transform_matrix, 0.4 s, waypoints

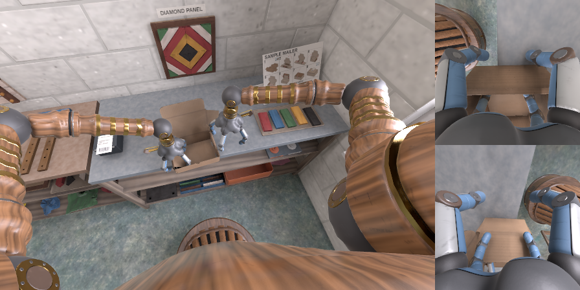R 574 -178 926, 0 1 -100, -80 60 1, 128, tips 0 -74 179, 74 0 179, 0 74 179, -76 -1 178. L 552 108 841, 0 -1 -100, 66 75 0, 109, tips 0 64 179, 64 0 179, 0 -64 179, -64 -1 179. Base. Camera 100 -16 1694, 49 -11 -86, -22 -97 0
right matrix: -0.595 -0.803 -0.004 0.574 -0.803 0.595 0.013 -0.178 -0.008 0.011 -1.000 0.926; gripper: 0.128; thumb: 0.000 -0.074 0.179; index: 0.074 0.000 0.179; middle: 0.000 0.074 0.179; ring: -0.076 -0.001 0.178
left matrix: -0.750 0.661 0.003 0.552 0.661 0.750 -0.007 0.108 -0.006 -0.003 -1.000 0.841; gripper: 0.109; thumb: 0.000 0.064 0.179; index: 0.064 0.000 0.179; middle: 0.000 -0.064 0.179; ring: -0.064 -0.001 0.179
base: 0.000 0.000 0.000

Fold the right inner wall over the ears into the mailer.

right matrix: -0.639 -0.769 -0.012 0.576 -0.763 0.632 0.138 -0.152 -0.098 0.097 -0.990 0.933; gripper: 0.109; thumb: 0.000 -0.064 0.179; index: 0.063 0.000 0.179; middle: 0.000 0.064 0.179; ring: -0.064 0.000 0.179
left matrix: -0.755 0.655 -0.004 0.551 0.655 0.755 0.034 0.111 0.025 0.024 -0.999 0.829; gripper: 0.114; thumb: 0.000 0.065 0.179; middle: -0.006 -0.068 0.181; ring: -0.059 -0.001 0.180
